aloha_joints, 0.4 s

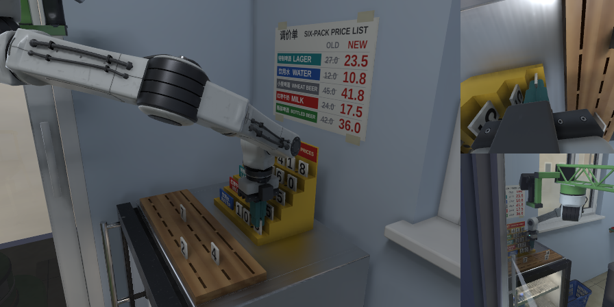R joints 44 81 -115 71 -89 63 -65, 862 -60 57, 0 1 -100, -100 -6 0, 4. Torso joints 579. Base. Camera 490 -752 492, 37 88 -30, 92 -40 -1
[0.767, 1.421, -2.014, 1.233, -1.560, 1.096, -1.135, 0.04, 0.579, 0.000, 0.000, 0.000]

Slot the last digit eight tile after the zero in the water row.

[0.763, 1.413, -2.017, 1.226, -1.563, 1.091, -1.136, 0.20, 0.579, 0.000, 0.000, 0.000]
